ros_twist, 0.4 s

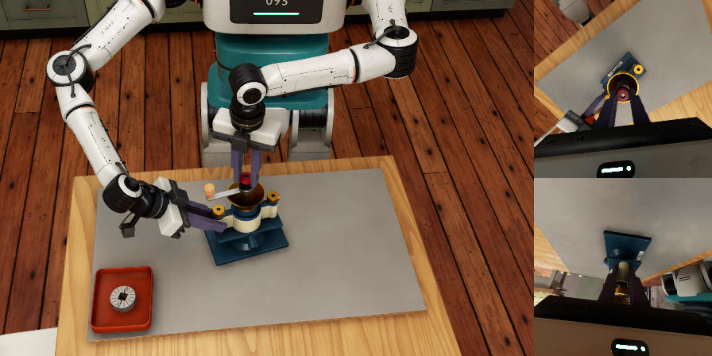R 464 -134 105, -22 72 -66, -96 -30 0, 22. L 446 -71 235, 0 0 -100, 34 94 0, 27. Base. Camera 1342 -95 1254, -66 5 -75, 4 100 3

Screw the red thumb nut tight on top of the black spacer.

right_twist: {linear: {x: 0.001, y: -0.002, z: -0.001}, angular: {x: 0.00, y: 0.00, z: 0.01}}
right_gripper: {position: 0.036}
left_twist: {linear: {x: -0.001, y: 0.000, z: 0.000}, angular: {x: 0.00, y: 0.00, z: 0.00}}
left_gripper: {position: 0.040}
cmd_vel: {linear: {x: 0.000, y: 0.000}, angular: {z: 0.000}}
